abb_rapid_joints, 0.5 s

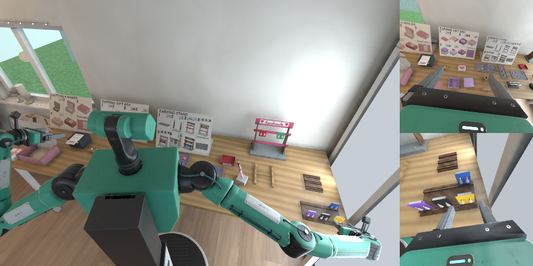R joints 119 128 -127 37 -35 62 -95, 34 -963 64, 74 -20 -65, -26 -97 -1, 59. L joints -18 59 80 138 -77 93 7, 335 452 489, 80 -29 -53, -34 -94 0, 110. Torso joints 677. Base. Camera -413 -236 1096, 76 -2 -65, -3 -100 -2
T_ROB_R: MoveAbsJ [119.0,127.7,-126.6,36.6,-35.5,61.8,-94.7], vmax, fine, tool0;
T_ROB_R: g_MoveTo 59.4;
T_ROB_L: MoveAbsJ [-18.3,58.8,79.8,137.9,-77.0,92.7,7.5], vmax, fine, tool0;
T_ROB_L: g_MoveTo 110.0;
Set_torso [676.8];
Set_base [0.0,0.0,0.0];

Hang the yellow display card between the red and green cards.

T_ROB_R: MoveAbsJ [125.0,126.1,-131.0,33.0,-36.8,60.5,-95.6], vmax, fine, tool0;
Set_base [-0.1,-0.1,0.0];
